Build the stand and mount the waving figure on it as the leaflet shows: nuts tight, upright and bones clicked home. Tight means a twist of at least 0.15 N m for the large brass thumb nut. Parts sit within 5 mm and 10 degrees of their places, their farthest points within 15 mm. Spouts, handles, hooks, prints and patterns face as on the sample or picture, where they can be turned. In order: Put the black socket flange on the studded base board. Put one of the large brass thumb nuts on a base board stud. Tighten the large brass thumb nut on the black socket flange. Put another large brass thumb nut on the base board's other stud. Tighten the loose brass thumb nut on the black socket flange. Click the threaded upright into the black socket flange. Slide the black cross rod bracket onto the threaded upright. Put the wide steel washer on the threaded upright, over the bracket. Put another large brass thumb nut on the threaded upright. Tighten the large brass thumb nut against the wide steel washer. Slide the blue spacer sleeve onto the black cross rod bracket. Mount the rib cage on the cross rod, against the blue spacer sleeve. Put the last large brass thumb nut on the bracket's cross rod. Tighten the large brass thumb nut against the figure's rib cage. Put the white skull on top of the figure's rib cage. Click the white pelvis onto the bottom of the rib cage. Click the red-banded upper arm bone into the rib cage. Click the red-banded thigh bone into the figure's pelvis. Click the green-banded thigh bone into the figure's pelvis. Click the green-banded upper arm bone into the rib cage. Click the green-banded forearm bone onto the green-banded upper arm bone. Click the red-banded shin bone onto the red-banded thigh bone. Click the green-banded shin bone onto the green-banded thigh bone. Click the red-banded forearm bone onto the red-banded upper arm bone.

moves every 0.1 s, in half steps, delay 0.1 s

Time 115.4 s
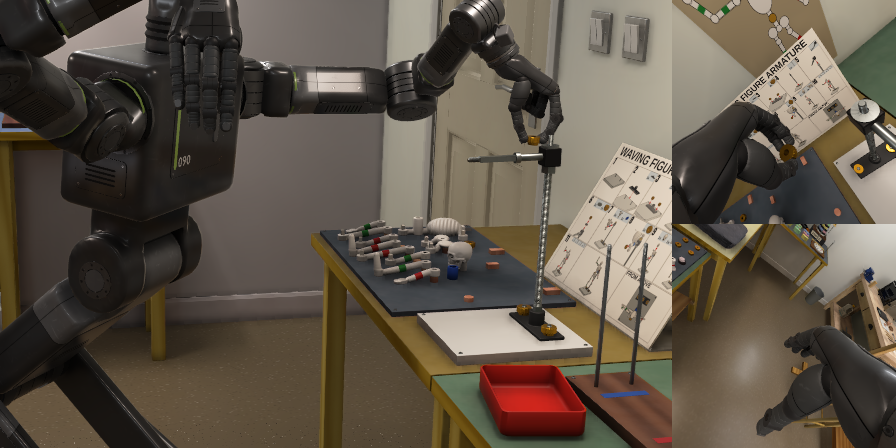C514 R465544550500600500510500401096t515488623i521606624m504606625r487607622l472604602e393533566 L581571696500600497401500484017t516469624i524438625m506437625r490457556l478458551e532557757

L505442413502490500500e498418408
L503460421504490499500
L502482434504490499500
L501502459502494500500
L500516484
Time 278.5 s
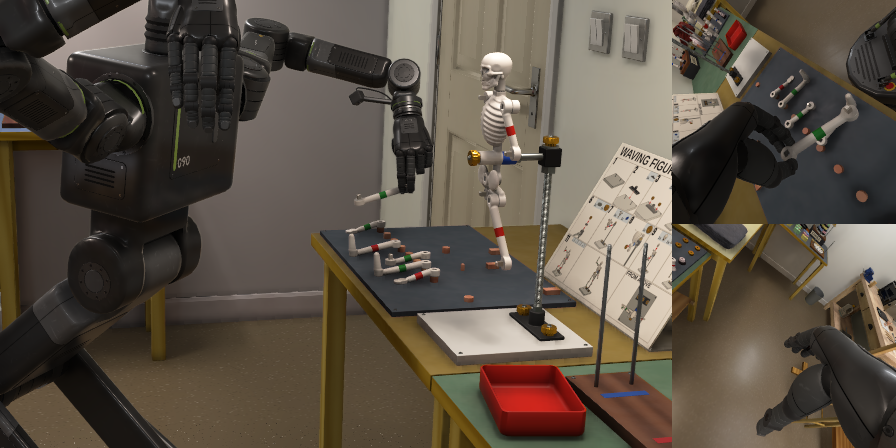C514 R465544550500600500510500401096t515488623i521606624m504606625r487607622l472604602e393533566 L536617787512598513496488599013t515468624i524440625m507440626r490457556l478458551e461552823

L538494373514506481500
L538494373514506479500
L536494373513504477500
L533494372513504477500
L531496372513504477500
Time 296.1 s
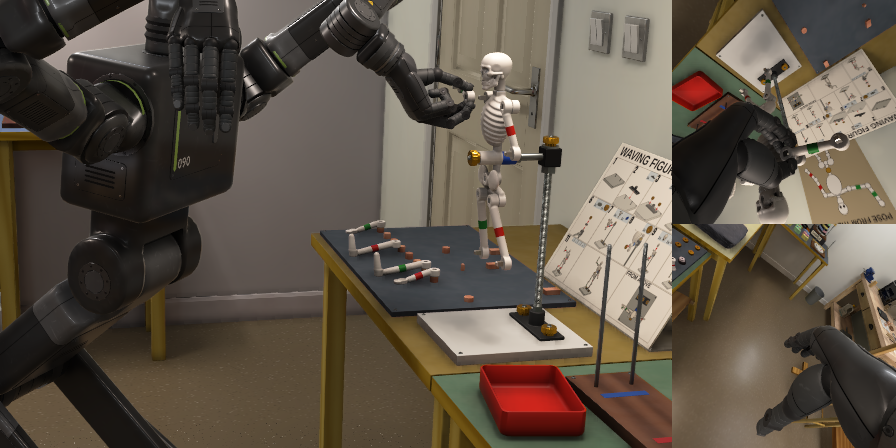C514 R465545550500600500510500401096t515488623i521606624m504606625r487607622l472604602e393533566 L548556679597502525498401512012t515467624i524442625m506439625r490457556l478458551e516513740

L510498506
L510498506
L510498506
L510498506
L508498507
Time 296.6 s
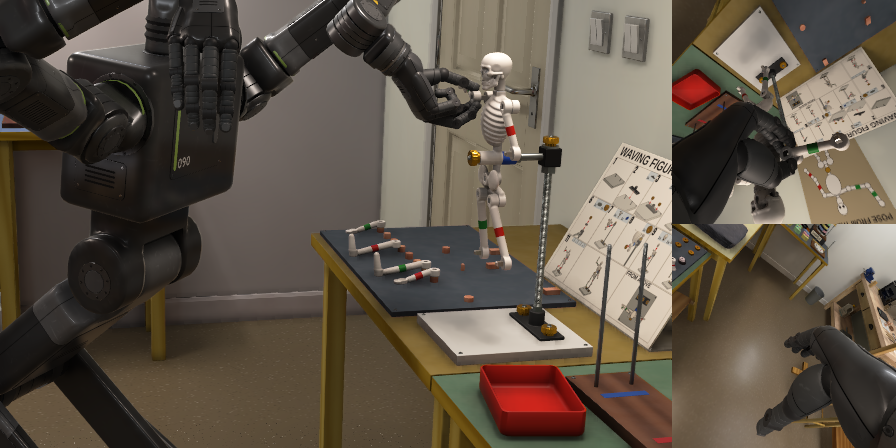C514 R465545550500600500510500401096t515488623i521606624m504606625r487607622l472604602e393533566 L551556680597502525499401512012t515467624i524442625m506439625r490457556l478458551e516513741

L505498505
hold
hold
L498498502
Lt502482494i497510496m500508497
L500498502t502481494i497511496
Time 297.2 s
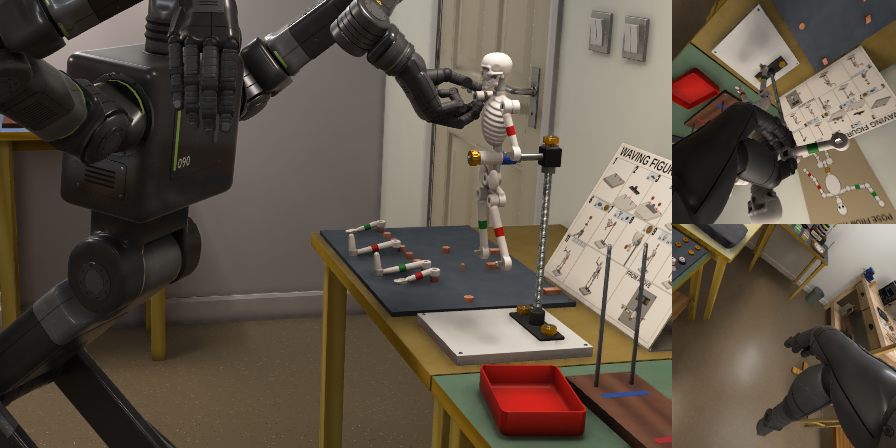C514 R465545550500600500510500401096t515488623i521606624m504606625r487607622l472604602e393533566 L552556680597502525499401512012t515467624i524442625m506439625r490457556l478458551e516513741

L503498503500498500500t502481493
L511498506
L520498506
L518498506
hold
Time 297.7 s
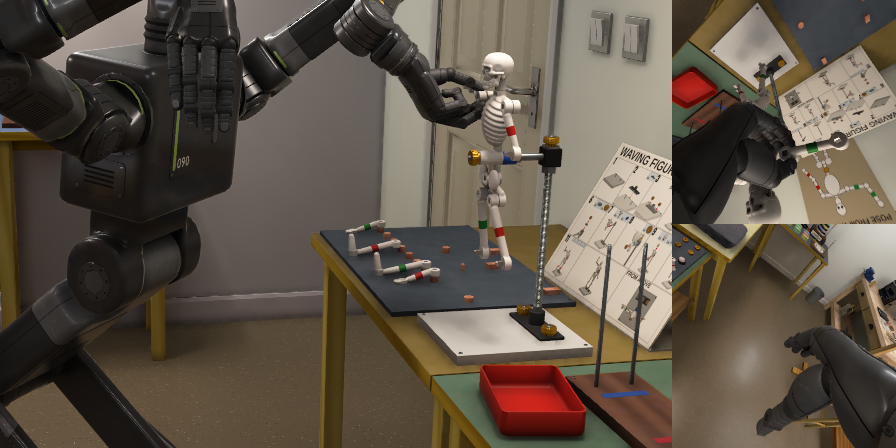C514 R464545550500600500510500401096t515488623i521606624m504606625r487607622l472604602e393533566 L553556680597502526499401512012t515467624i523441625m506439625r490457556l478458551e517514742

hold
hold
L513500505
L515500505t503479492i498513495m500510496
L522500505500500502500t503478492
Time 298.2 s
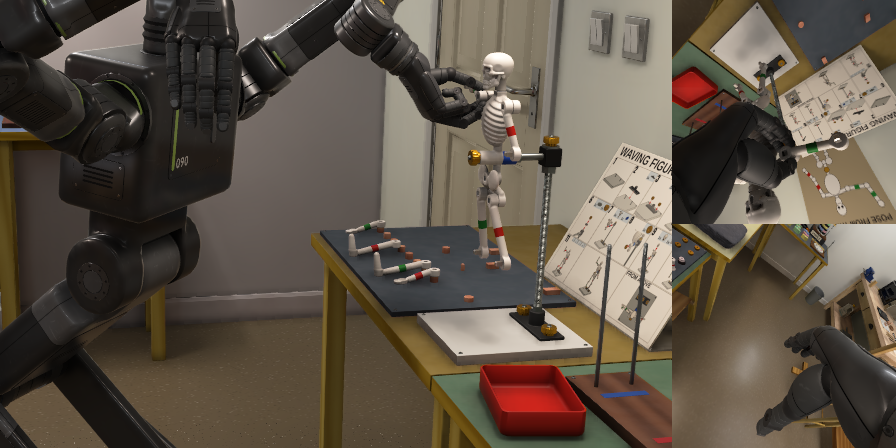C514 R464545550500600500510500401096t515488623i521606624m504606625r487607622l472604602e393533566 L553556680597502526498401512012t515467624i524442625m506439625r490457556l478458551e517514742

L522500505
L521500504
Li497511496m499510496
hold
hold
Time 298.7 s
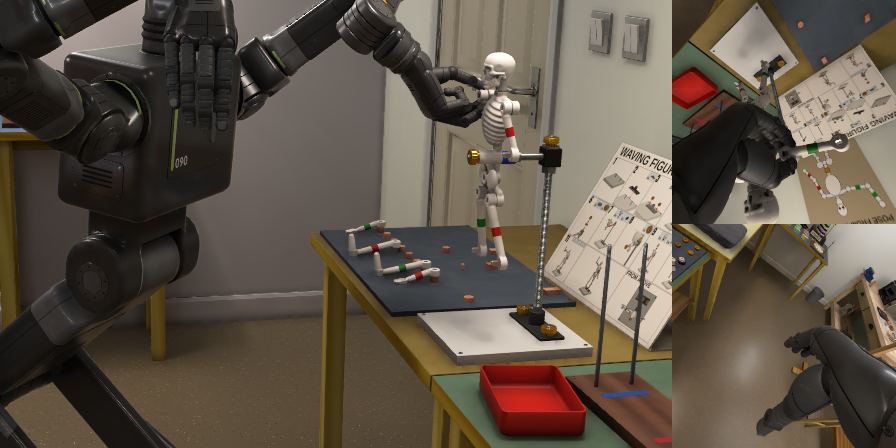C514 R464545550501600500510500401096t515488623i521606624m504606625r487607622l472604602e394533566 L554556680597503525500401512011t515467624i524442625m506440624r490457556l478458551e517514742

L522500505502502502500t503475490i498512495m500511495
L524500505505506503500t503473489i497513495m500512495
hold
hold
hold
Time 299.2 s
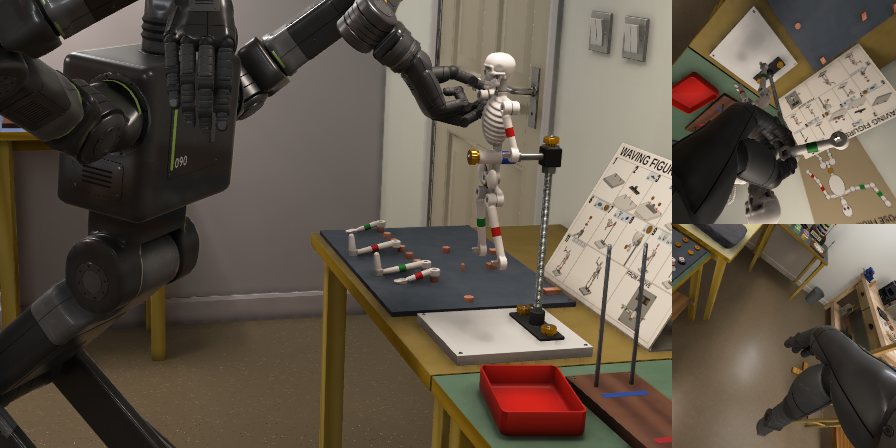C514 R464545550501600500510500401096t515488623i521606624m504606625r487607622l472604602e394533566 L554556680597503523501400509011t515467624i524441625m506440624r490457556l478458551e517514743

L528500506504500501500t503470487i497516494m499514494
L532500507506500501500t504468486i497517493m499515494
L532502507504500501500t504468485m499515493
hold
hold
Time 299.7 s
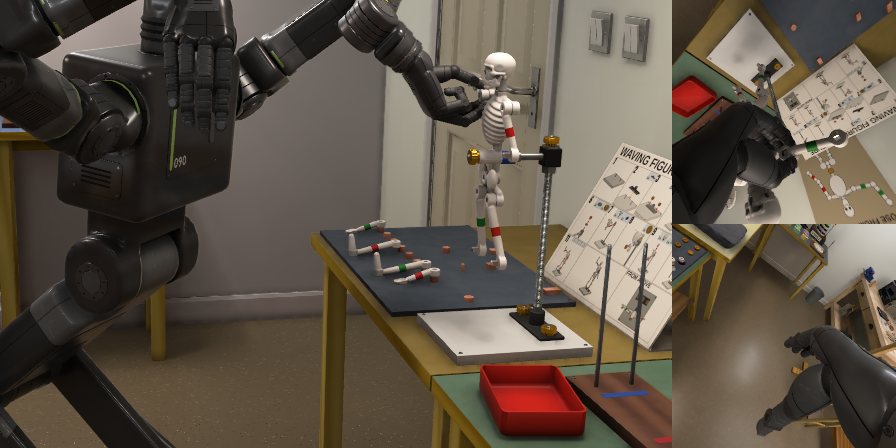C514 R464545550501600500510500401096t515488623i521606624m504606625r487607622l472604602e394533566 L554555681598504522502400506011t516466623i524442625m506439624r490457556l478458551e517514743

L519502504
L506502501
L498502498
L489500498
L491500498
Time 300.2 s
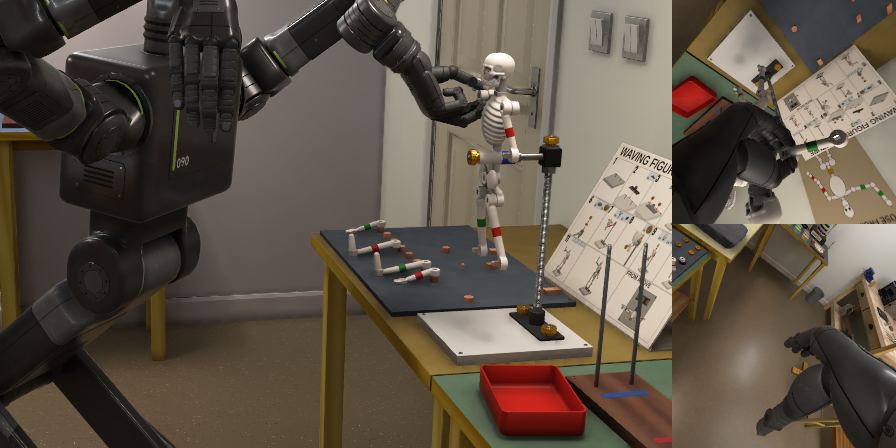C514 R465545550500600500510500401096t515488623i521606624m504606625r487607622l472604602e394533566 L553556680597504523502400506011t516466623i524442625m506439624r490457556l478458551e517514742

hold
hold
Lt502475490i497513495m500512495
Lt501491498i499504499m500504499
Lt500501500i500499500m500499500
Lt500501500
